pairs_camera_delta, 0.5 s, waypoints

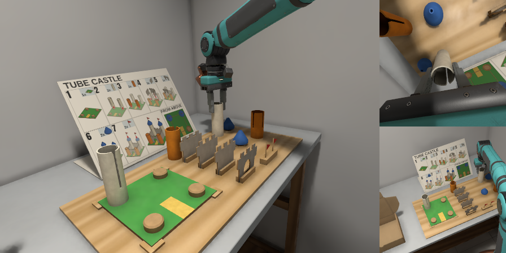R 103 -69 802, 7 95 31, -83 23 -51, 44. Camera 313, -7 -95 -32

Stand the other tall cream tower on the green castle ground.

position x=-21 y=-14 z=-35 rotation rx=-1.3 ry=-17.1 rz=-5.6 grip=-2
